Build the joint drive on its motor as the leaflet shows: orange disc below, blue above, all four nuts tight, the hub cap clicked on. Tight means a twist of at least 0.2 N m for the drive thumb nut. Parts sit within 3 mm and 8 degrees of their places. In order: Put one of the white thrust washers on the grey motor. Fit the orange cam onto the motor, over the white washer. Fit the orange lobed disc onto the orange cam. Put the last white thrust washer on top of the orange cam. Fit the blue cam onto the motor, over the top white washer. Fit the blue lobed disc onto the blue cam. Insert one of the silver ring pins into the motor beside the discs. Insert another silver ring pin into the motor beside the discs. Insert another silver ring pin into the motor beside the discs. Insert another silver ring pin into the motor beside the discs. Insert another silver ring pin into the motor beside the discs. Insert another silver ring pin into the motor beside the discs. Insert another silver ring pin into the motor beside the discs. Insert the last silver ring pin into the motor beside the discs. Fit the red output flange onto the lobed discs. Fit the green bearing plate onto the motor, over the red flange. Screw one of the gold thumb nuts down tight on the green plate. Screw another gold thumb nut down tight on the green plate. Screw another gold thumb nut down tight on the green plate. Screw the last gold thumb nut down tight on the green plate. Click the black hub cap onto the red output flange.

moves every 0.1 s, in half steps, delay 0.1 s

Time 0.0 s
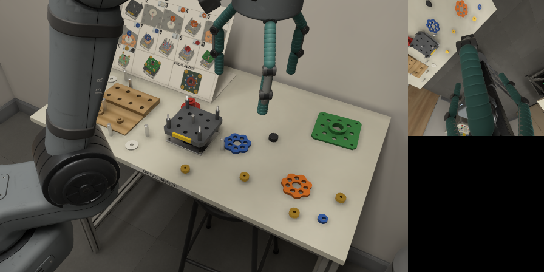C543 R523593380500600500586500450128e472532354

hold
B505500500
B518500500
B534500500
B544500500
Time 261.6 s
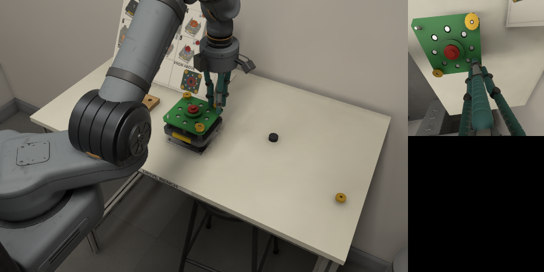C543 R511668461500600499502501600024e489561417

R503500499500614500500
R503500499501618498500
R503500499501618498500
R503500499500616500500
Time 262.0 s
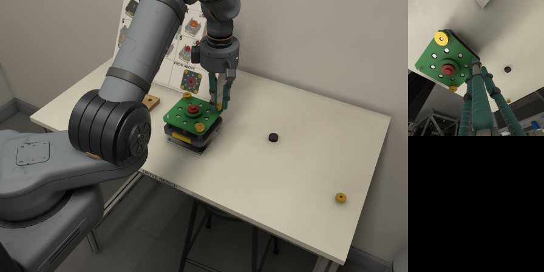C543 R511668461500600499570500572024e489560418

R503500499500616500500e502504497
R503500499501616498500
R503500499501616498500
R503500499501618498500
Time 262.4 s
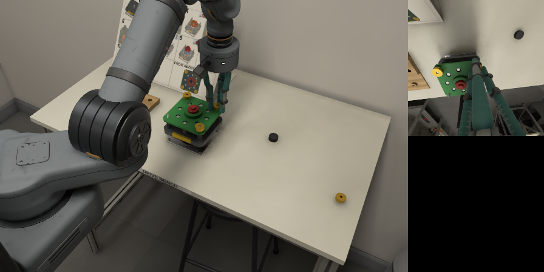C543 R511668461500600499600500493024e489561418

R503500499501618498500
R503500499501616498500
R503500499501616498500
R503500499501616498500
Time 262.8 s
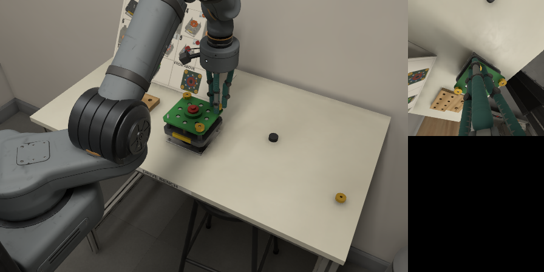C543 R511668461500600499558499419024e489560419

R503500499501616498500
R503500499501616498500e499500497
R503500499501616498500
R503498499501616498500
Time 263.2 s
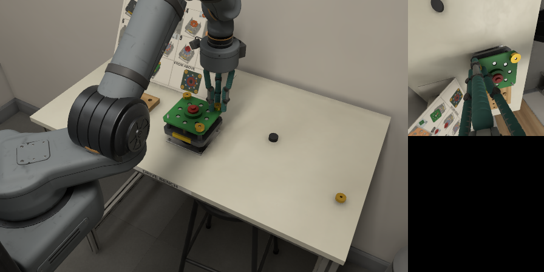C543 R511668461500600500464499407024e489560419

R503498499501616498500
R503498499501616498500
R503498499499616497500
R503498499498616499500
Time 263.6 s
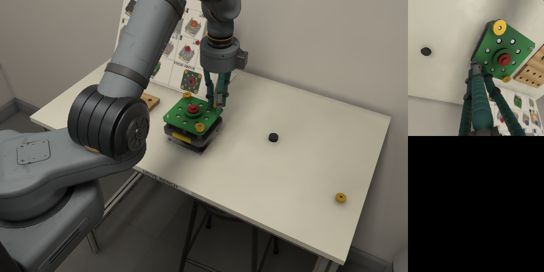C543 R511668461500600500406500467024e489558419

R503498499500616500500e502500501
R503498499501610498500
R503498499501572498500
R503498499500532500500
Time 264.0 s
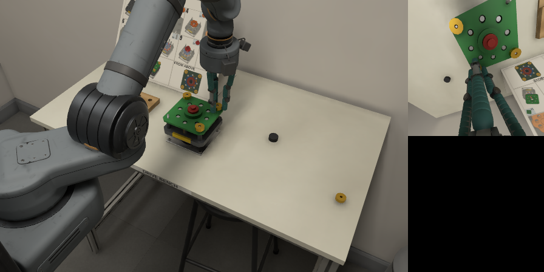C543 R511668461501600500406501534024e488558420

R503498499500512500500
hold
R503498499500504500510
hold
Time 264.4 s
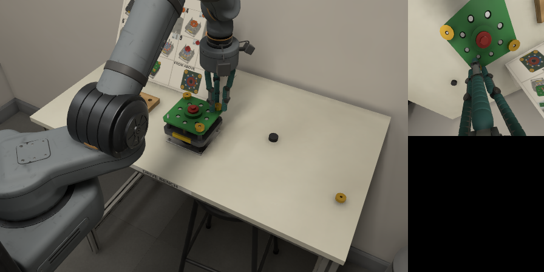C543 R511668461500600500408500538025e488558420

hold
R500500500
R497498501
R501480498500496500500
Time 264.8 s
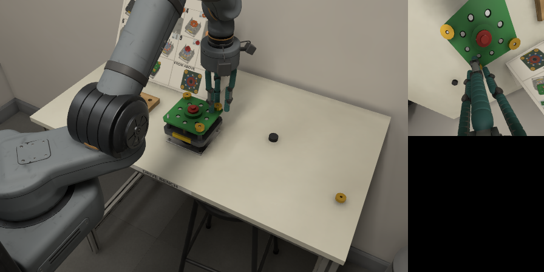C543 R512668461500600500408500539034e489558420

R510460492500488500504
R535452470500466500500
R561460448500440500500
R582480433500420500500
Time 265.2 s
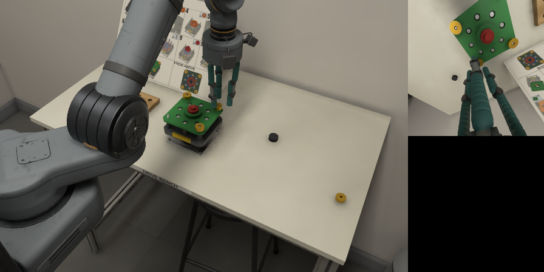C543 R516660456501600500402501522038e491553413

R592500428499412502500
R593514426497408501500
R590520427500408500500
R590524427500408500500
